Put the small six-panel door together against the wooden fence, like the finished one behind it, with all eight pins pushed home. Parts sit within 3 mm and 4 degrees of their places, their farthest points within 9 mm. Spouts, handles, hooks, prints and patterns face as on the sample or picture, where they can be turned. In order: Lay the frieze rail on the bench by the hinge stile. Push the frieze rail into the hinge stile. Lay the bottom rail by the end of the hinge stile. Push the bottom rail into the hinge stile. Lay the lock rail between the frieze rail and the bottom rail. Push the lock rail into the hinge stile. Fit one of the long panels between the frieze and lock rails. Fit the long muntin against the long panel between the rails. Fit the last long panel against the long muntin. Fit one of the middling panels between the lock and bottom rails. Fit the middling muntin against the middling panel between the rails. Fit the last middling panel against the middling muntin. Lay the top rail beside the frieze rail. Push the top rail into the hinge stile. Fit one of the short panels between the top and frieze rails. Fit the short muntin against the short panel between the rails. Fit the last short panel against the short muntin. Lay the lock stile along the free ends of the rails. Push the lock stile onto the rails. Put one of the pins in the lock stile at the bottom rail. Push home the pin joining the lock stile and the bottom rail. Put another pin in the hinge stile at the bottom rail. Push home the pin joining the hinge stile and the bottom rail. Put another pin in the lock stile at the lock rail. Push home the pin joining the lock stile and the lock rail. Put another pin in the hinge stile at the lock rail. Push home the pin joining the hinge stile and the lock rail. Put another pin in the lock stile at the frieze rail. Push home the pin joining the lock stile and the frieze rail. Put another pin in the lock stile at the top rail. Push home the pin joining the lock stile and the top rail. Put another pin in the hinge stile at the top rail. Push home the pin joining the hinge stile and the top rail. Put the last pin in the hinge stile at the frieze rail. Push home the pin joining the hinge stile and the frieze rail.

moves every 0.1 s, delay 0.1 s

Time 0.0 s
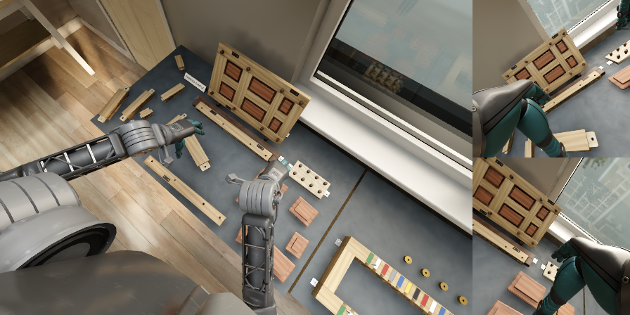C570 R524662288500600499564501577096t515488623i521606624m504606625r487607622e512646185 L458663321500600499437499423096t515512623i521394624m504394625r487393622e360607263 E539571

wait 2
Li501500500r500511501
Li502500500m501500500r500542494
Li502500500m502500500r502563467
Lr503550448
Lr502522457
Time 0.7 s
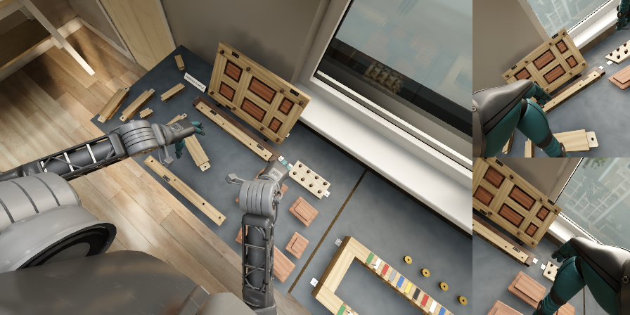C570 R524662288500600499564501577096t515488623i521606624m504606625r487607622e512646185 L458663321500600499437499423096t515512623i523395624m505394625r488451601e360607263 E539571

Lr501502477
Lr500500492
Lr500499496
Lr500500499
Ri501500500r500489501
Ri502500500m501500500r500458494
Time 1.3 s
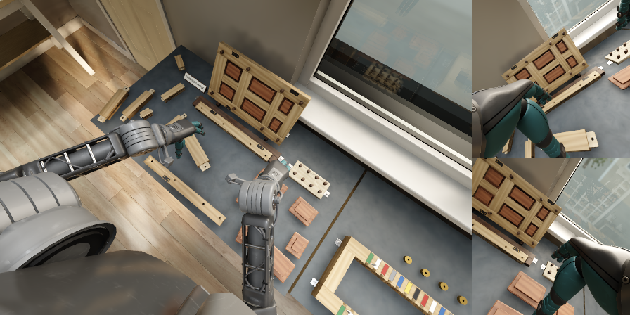C570 R524662288500600499564501577096t515488623i521606624m504606625r487607622e512646185 L458663321500600499437499423096t515512623i523394624m506394625r490460566e360607263 E539571

Ri502500500m502500500r502437467
Rm502500500r503451448
Rr502479458
Rr501497480
Rr500499493
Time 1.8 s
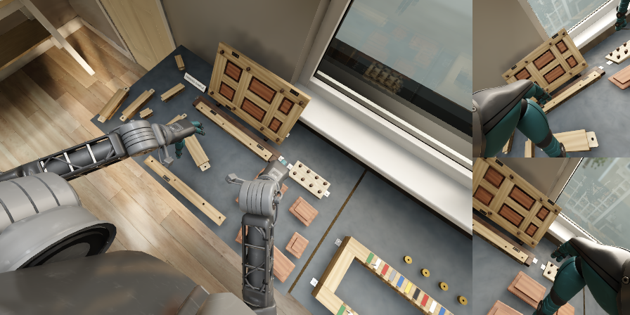C570 R524662288500600499564501577096t515488623i523606624m506606625r490540575e512646185 L458663321500600499437499423096t515512623i523394624m506394625r490460566e360607263 E539571

Rr500500495
Re506501501
Re514502502
hold
hold
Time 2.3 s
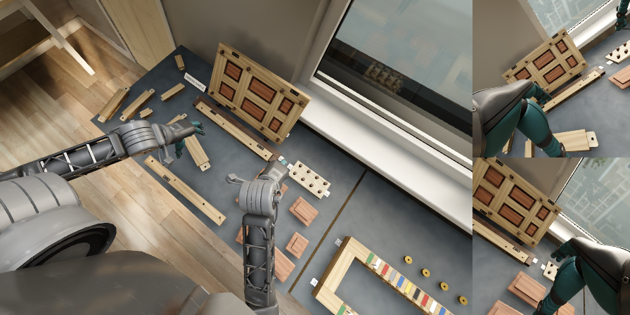C570 R524662288500600499564501577096t515488623i523606624m506606625r490540566e514646185 L458662321500600499437499423096t515512623i523394624m506394625r490460566e360607263 E539571

hold
hold
hold
B500503500
B500510500
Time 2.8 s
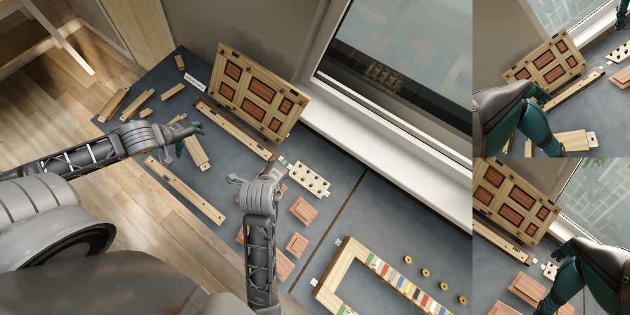C570 R524662288500600499564501577096t515488623i523606624m506606625r490540566e515647185 L458663321500600499437499423096t515512623i523394624m506394625r490460566e360607263 E539571

B500521500
B500533500
B500543499
B501551499
B501558499
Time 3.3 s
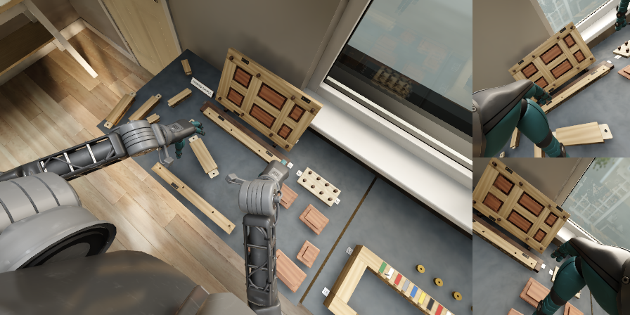C571 R524662288500600499564501577096t515488623i523606624m506606625r490540566e517646184 L458663321500600499437499423096t515512623i523394624m506394625r490460566e362607262 E539571

B500563500
B500566500
B500567499
B500566499
B501563499
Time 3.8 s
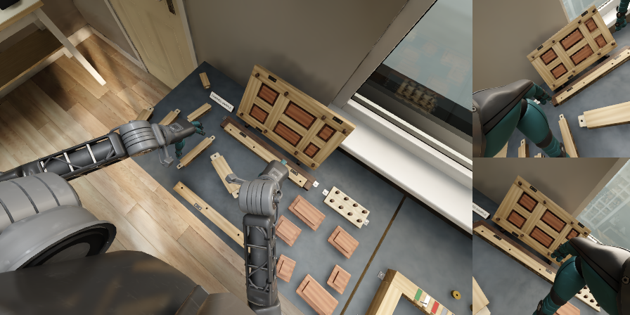C570 R524662288500600499564501577096t515488623i523606624m506606625r490540566e518647183 L458662321500600499437499423096t515512623i523394624m506394625r490460566e363607261 E539571

B501558500
B500551500
B499542500
B500533499
B501523499
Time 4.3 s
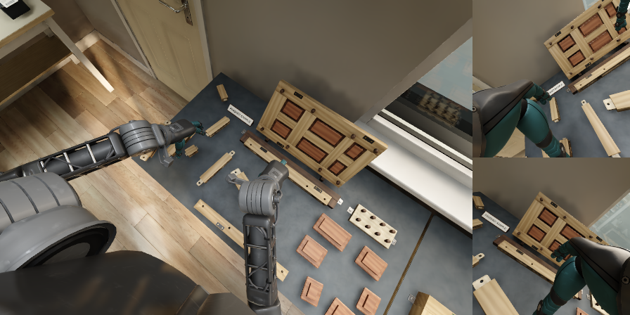C570 R524662288500600499564501577096t515488623i523606624m506606625r490540566e517646184 L458662321500600499437499423096t515512623i523394624m506394625r490460566e362607262 E539571

B500512500
hold
hold
hold
hold
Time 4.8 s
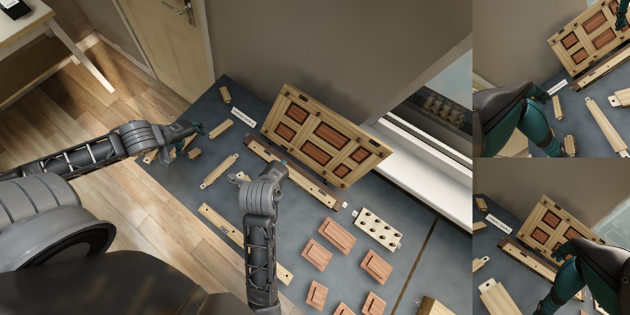C570 R524662288500600499564501577096t515488623i523606624m506606625r490540566e515647185 L458663321500600499437499423096t515512623i523394624m506394625r490460566e360607263 E539571

hold
hold
hold
R500502500 L500502500
R500508500e500508500 L500508500e500508500
R500517500e500517500 L500516500e500517500
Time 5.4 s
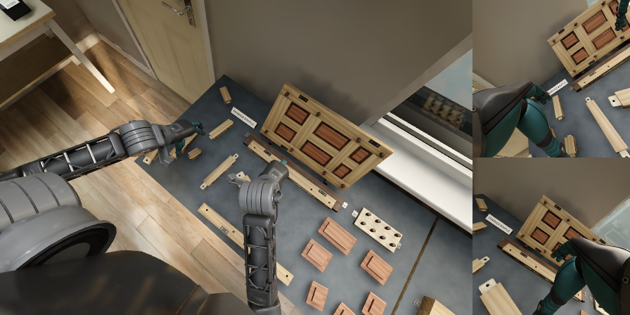C570 R524662288500600499564501577096t515488623i523606624m506606625r490540566e515647185 L458663321500600499437499423096t515512623i523394624m506394625r490460566e360607263 E539571

R500523500e500522500 L500523500e500522500
R500525500e500522498 L500526500e501523499
R500524500e500521498 L500524500e501522499
R500521499e500521499 L500521500e500520500
R500521500e500521500 L500521500e500520500
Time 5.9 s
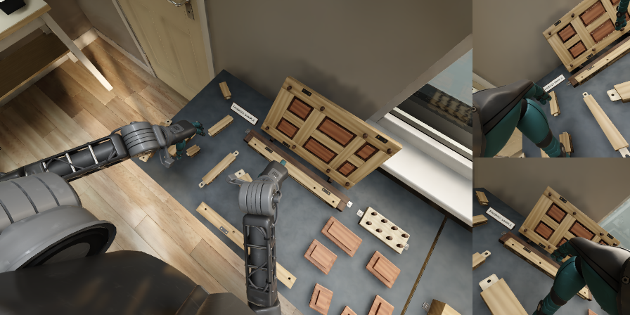C570 R524664288500600499564501577096t515488623i523606624m506606625r490540566e515647185 L458664321500600499437499423096t515512623i523394624m506394625r490460566e361607263 E539571

R500521500e500521500 L500520500e500521500
R500521500e500521500 L500520499e500521500
R500518500e500521501 L500518500e499520500
R500511500e500518503 L500512500e499516501
hold
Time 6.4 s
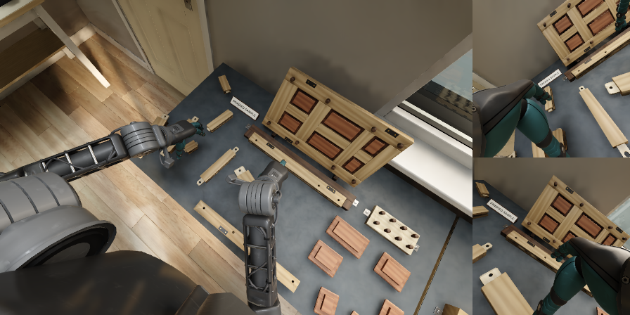C570 R524664288500600499564501577096t515488623i523606624m506606625r490540566e515647185 L458664321500600499437499423096t515512623i523394624m506394625r490460566e360607263 E539571

hold
hold
hold
hold
R500501500 E495500
E474499
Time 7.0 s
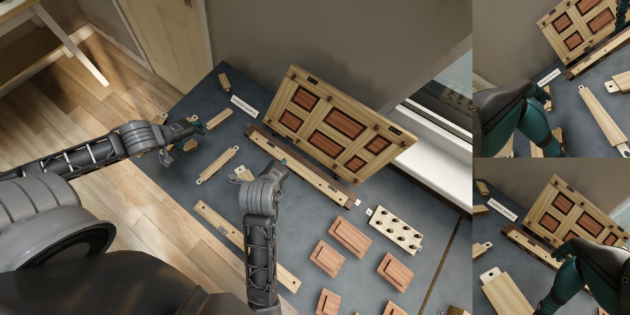C570 R524662288500600499564501577096t515488623i523606624m506606625r490540566e515647185 L458662321500600499437499423096t515512623i523394624m506394625r490460566e360607263 E539571

E441497
E408495
E387494
E384494
E401495
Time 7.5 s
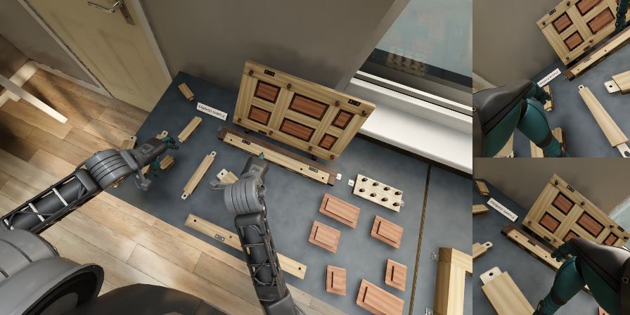C570 R507662294500600499536501593096t515488623i523606624m506606625r490540566e531647193 L433663304500600499465499407096t515512623i523394624m506394625r490460566e359607218 E521570

E434497
hold
hold
hold
hold
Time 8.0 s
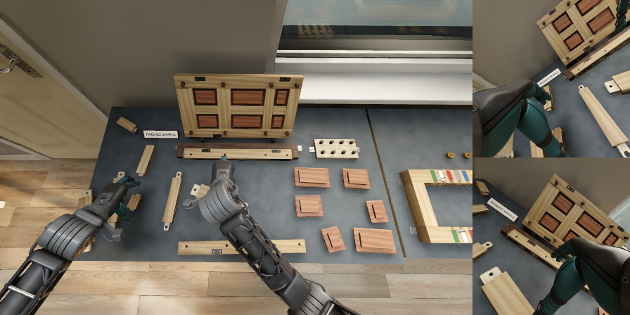C569 R486663293500600499502501600096t515488623i523606624m506606625r490540566e544647207 L414663277500600499499499400096t515512623i523394624m506394625r490460566e374607171 E500569

hold
hold
R512502498e518503505 L502502501500504500500t500497501i500504501m500504500
R526503497e527504498 L504504502500509500500t500488501i500515501m500512500
R540505496 L508506503500513500500m500512500
R546507494 L508507503500515500500t500488500i501511500m500512500
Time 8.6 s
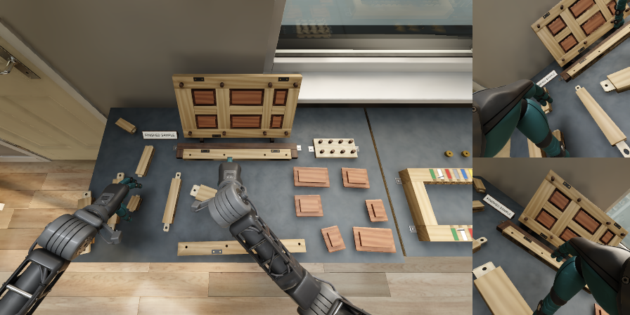C569 R493663292500600500501500600096t515488623i523606624m506606625r490540566e550648208 L415664277500600499491499400086t515504625i523405626m506402625r490460566e373606172 E500569

R550507493 L508508503500517500500t500489500i501511500m500512500
R553507494 L509507504500518500500t500487500i500512500m500512500
R554507494 L509508504500518500500t500497500i500499500m500503500
R554507494 L509508504500519500500t500488499i499503499m500505499r500500499
R554507493 L509508504500519500500t500496500i500503500m500505500r500500499
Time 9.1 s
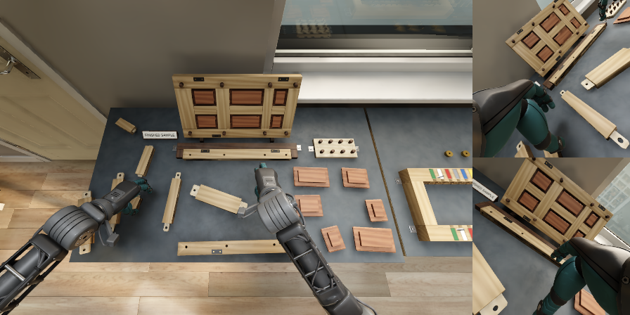C569 R521667289500600500501500600096t515488623i523606624m506606625r490540566e570647196 L420668279500600499460499408059t515490624i524416626m506416625r490460566e364597182 E500569

R553507494 L509508504500518500500t500496500r500499500
R554508494 L510508503500518499500t501490499i500506500m500505499r500500499
R554508494 L510508503500518499500t502476495i499512498m500511497r500500497
R552507494 L508508504499518500500t500502500i500499500m501499500r500500501e492479539
R549506494 L506507504500517501500r500500502e498496523
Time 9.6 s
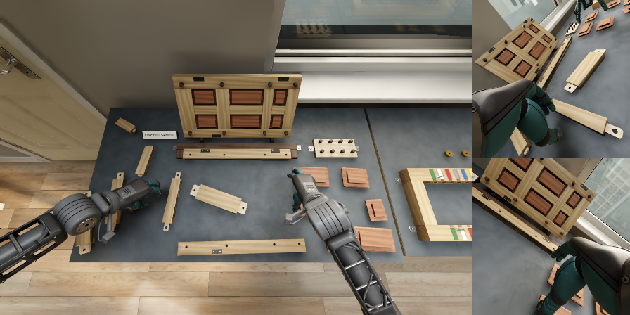C569 R550671285500600500501500600096t515488623i523606624m506606625r490540566e591638183 L425672281500600500431500428027t516470622i523429624m506428623r490460564e356584202 E500569

R550507493 L506507504500517500500m500494502r500500502e503515507
R553508492 L509508503500517500500i500498500e507528501
R555508493 L511508504500518500500
R554507494500500501500 L510508504500519500500
R550506494 L508507504500519500500
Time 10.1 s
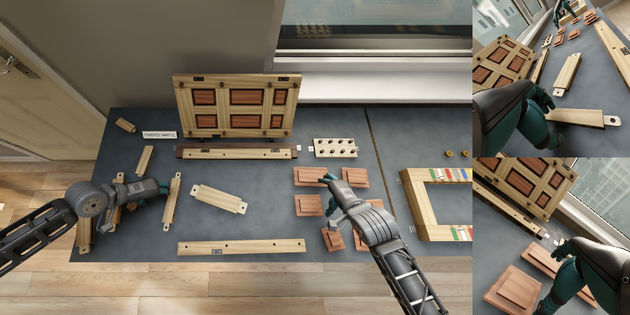C569 R578674281500600500501500600096t515488623i523606624m506606625r490540566e607623172 L430676283500600500412500453048t515484624i523422625m506421625r490460566e357592208 E500569

R545506494 L508507504500518500500
R536505496 L508508504500518500500
R526504497 L508508504500517500500
R514502498 L508508504500516501500
L508508504500516501500
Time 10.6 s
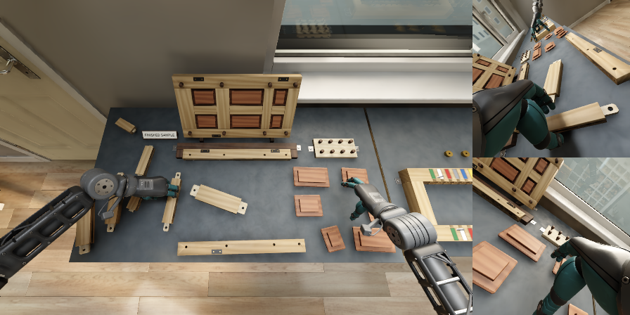C569 R597676278499600500501500600096t515488623i523606624m506606625r490540566e615611167 L434680285500600500401500485048t515484624i523422625m506421625r490460566e363605212 E500569

R500501500 L507509504500515500500
L506510503500514500500
R500500500 L505510502500511500500
L504510502500508500500
L502507501
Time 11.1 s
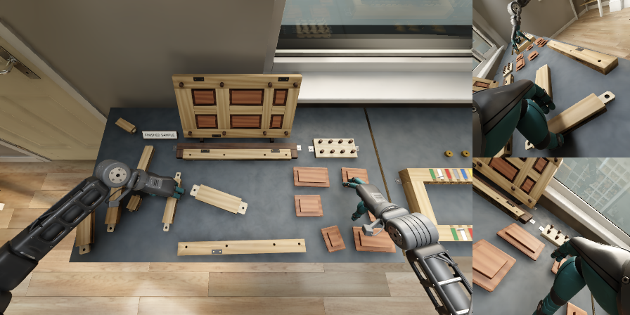C569 R598676278500600500501500600096t515488623i523606624m506606625r490540566e616611167 L438686287500600500400500510048t515484624i523422625m506421625r490460566e369614219 E500569

L501503501
L500501500500500500500
hold
hold
L499502494
L498505488
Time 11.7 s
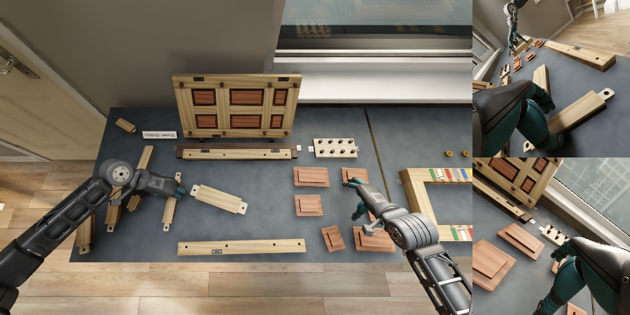C569 R598676278500600500501500600096t515488623i523606624m506606625r490540566e616611167 L438687287500600500401500512048t515484624i523422625m506421625r490460566e371616220 E500569

L499508489
L500510494
L500511498
L500510500
L500507500
